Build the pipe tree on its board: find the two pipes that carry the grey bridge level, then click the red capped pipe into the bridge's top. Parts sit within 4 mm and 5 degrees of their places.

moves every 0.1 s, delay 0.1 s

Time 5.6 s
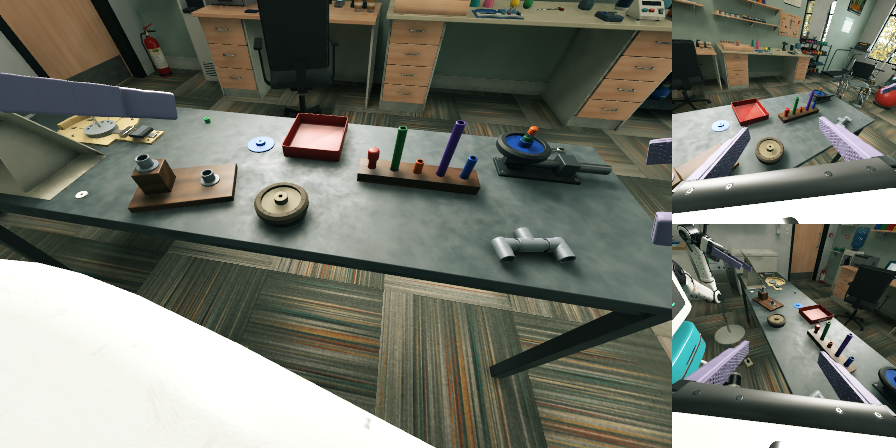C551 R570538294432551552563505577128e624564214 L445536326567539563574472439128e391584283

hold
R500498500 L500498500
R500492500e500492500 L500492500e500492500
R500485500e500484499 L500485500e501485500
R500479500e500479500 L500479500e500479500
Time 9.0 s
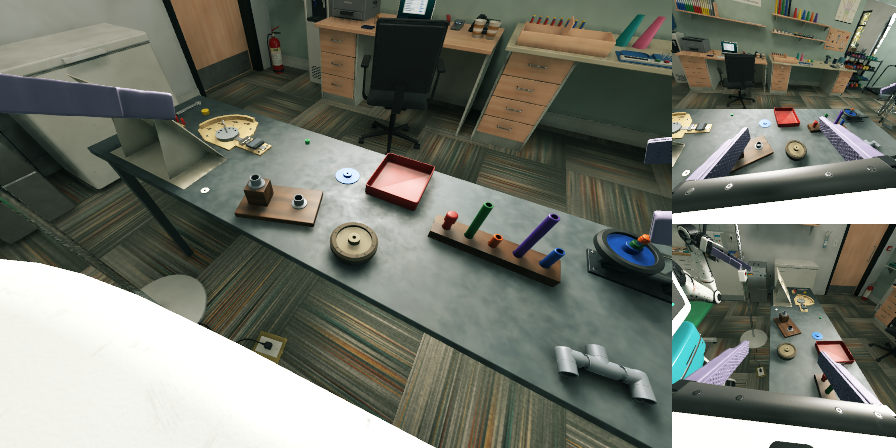C551 R570538294432551552563505577128e624564219 L445536326567539563574472439128e389584281

B516501580
B516501580
B516501579
B515501577
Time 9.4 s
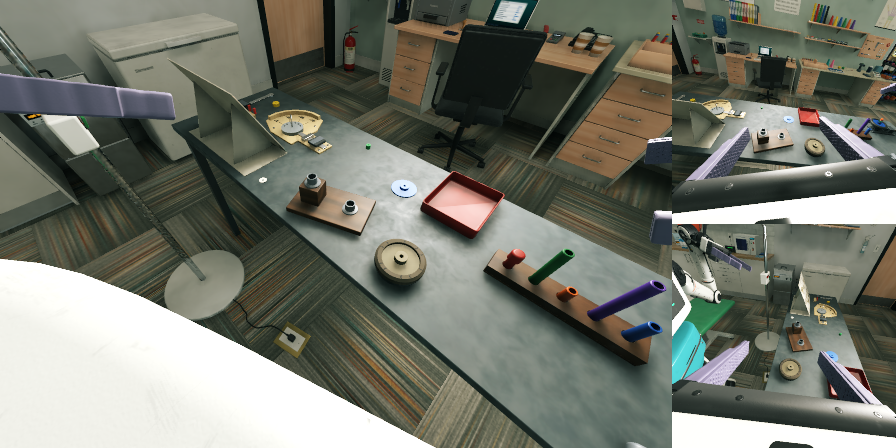C551 R570538294432551552563505577128e623564214 L445536326567539563574472439128e391584283

B514501573
B513501569
B513501563
B512501557
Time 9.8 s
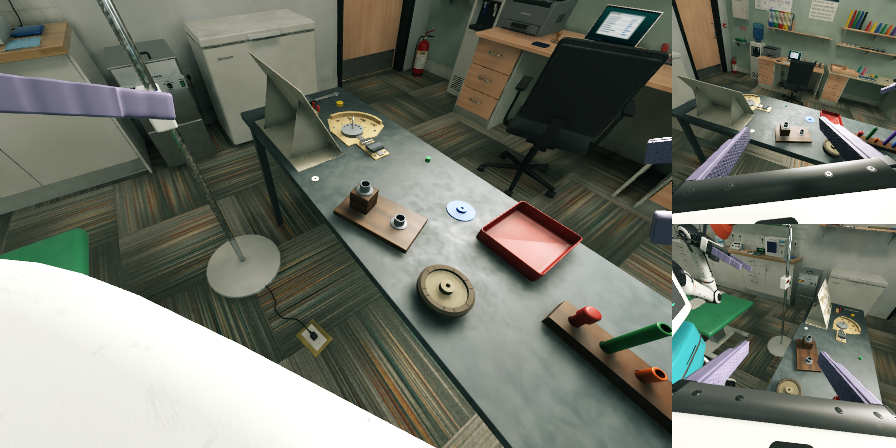C551 R570538294432551552563505577128e624564218 L445536326567539563574472439128e390584281

B510501549
B508500542
B506500533
L501500500 B504500524
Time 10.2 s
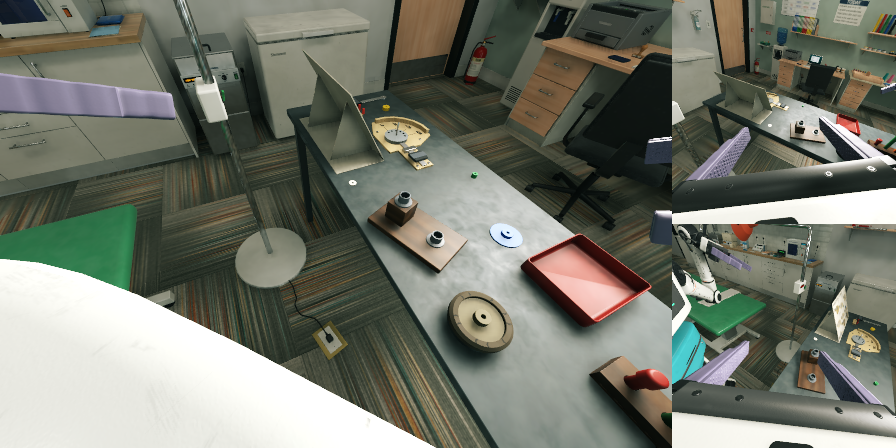C551 R570538294432551552563505577128e624564216 L445536326567539563574472439128e391584282

R501500499 L501500500 B503500515
L501500500
hold
hold
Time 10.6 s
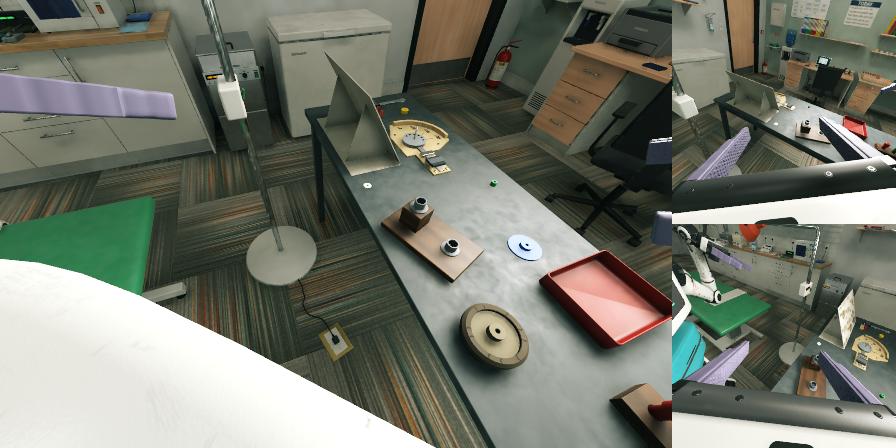C551 R570538294432551552563505577128e624564214 L445536326567539563574472439128e391584283

hold
hold
hold
R509507494499501500500
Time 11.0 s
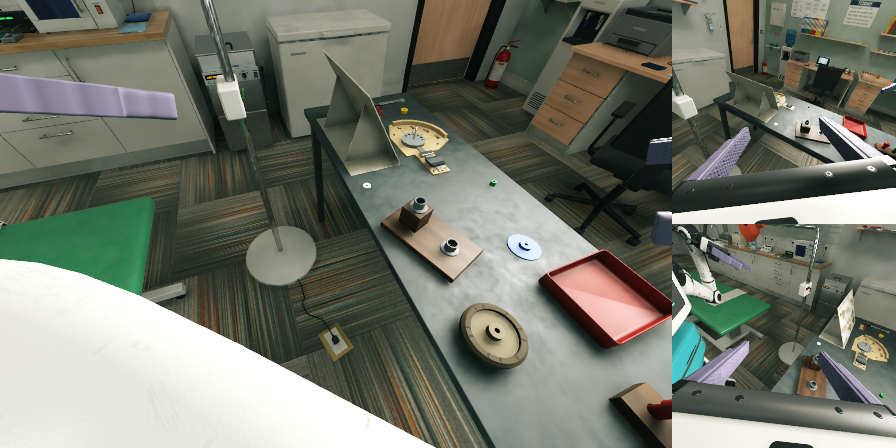C551 R570538294432551552563505577128e624564214 L445536326567539563574472439128e391584283

R520515486497503499485
R532525478491508498500
R541533472484514496472
R546537469480519495500e502490453
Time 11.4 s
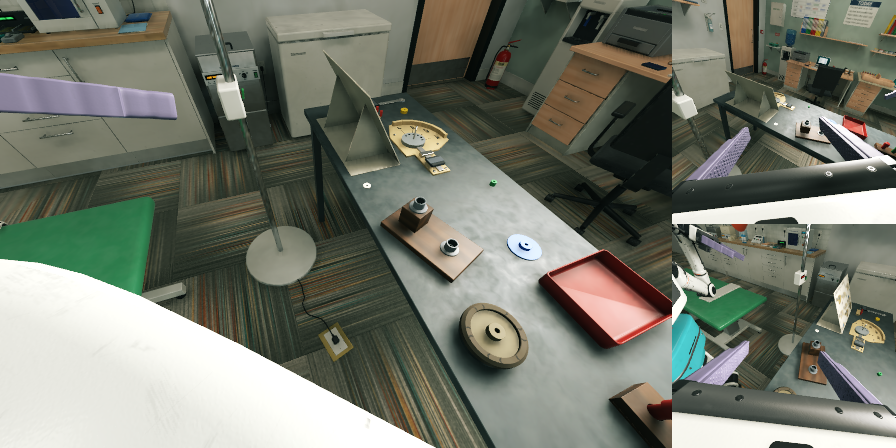C551 R583549285440560553572513568115e625564199 L445536326567539563574472439128e391584283

R548538468480522494471e498492458
R549538468481525493500e494498465
R549538468481526493487e492504473
R549538468483527493500e490505473
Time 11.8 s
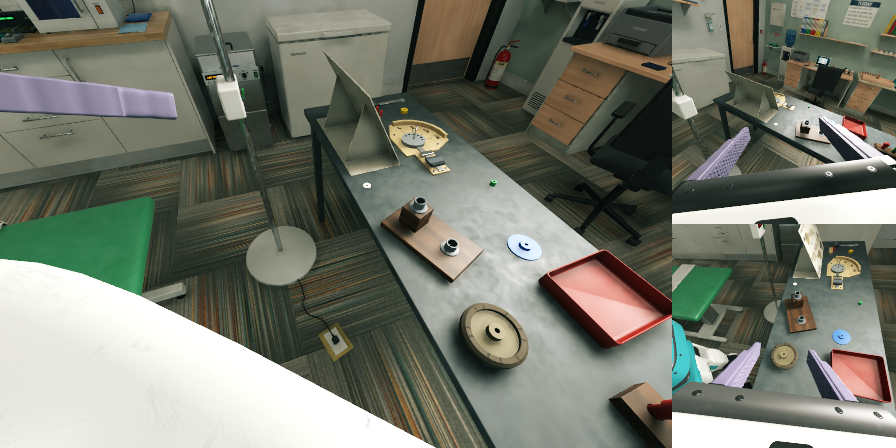C551 R604565271465579551592520532073e622564183 L445536326567539563574472439128e391584283

R549538468485528493487e489499467
R548538467486528492500e488498466
R548539468488529491486e486501470
R547541469490529491500e482510475
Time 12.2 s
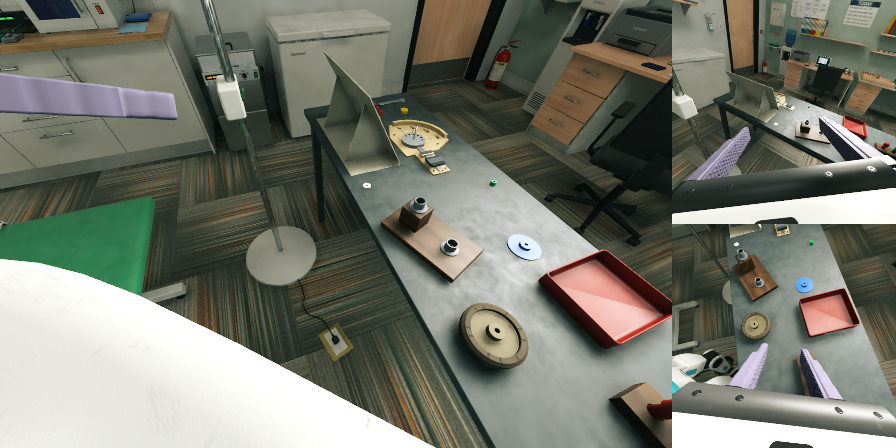C551 R625581257494590542599512488046e616565169 L445536326567539563574472439128e391584283

R545541470492528491500
R537539475495521493500
R527536482497513495500
R515528490
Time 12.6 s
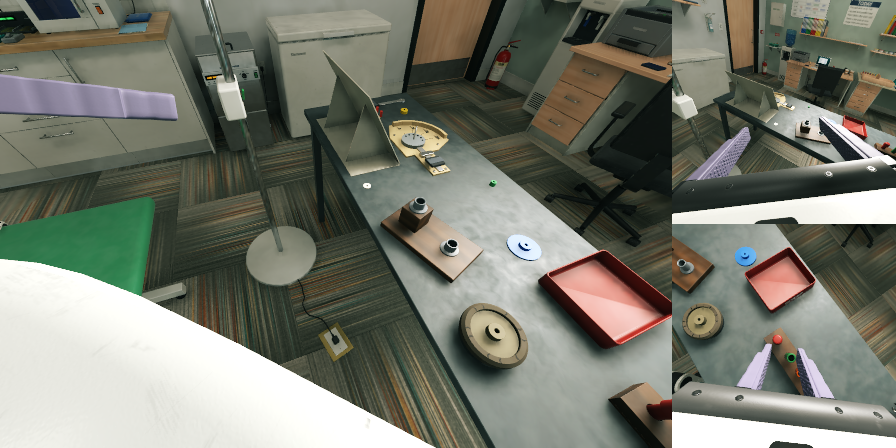C551 R640596247513593534591502459046e610571164 L445536326567539563574472439128e391585283

R506518496
R502509499
hold
hold
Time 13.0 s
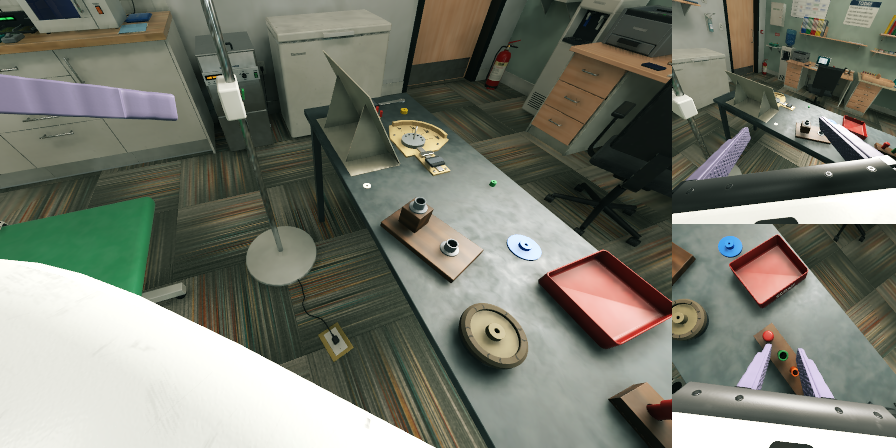C551 R643603245516593533590500457046e606574161 L445536326567539563574472439128e391585283

R499500500
R499501500
R499508500500501500500
R499516500
R500521500
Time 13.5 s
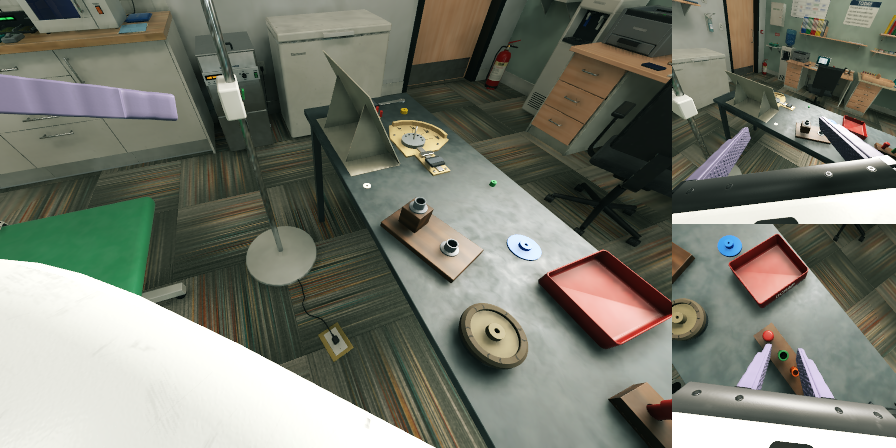C551 R643605245516593533590500456046e605575161 L445536326567539563574472439128e391585283

R500521500501500500500
R500518500
R500514500
R500508500
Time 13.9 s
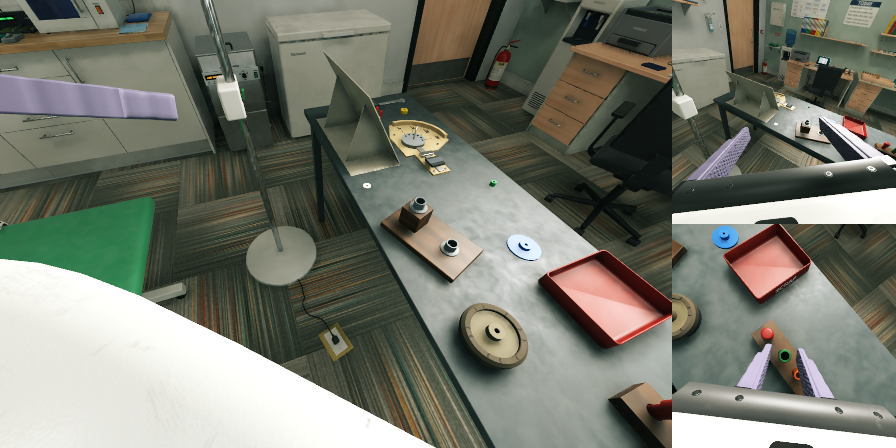C551 R642614245516593533590500456046e601578159 L445536326567539563574472439128e391585283

hold
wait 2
R500499500500500500460
R500499500500500500460
R500500500500500500460
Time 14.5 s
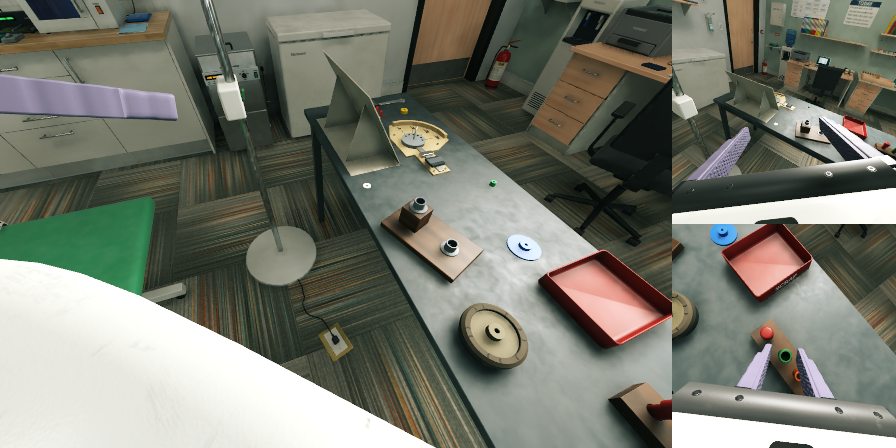C551 R642615245516593533590500456046e601579159 L445536326567539563574472439128e391585283

hold
hold
R500500500500500500471
hold
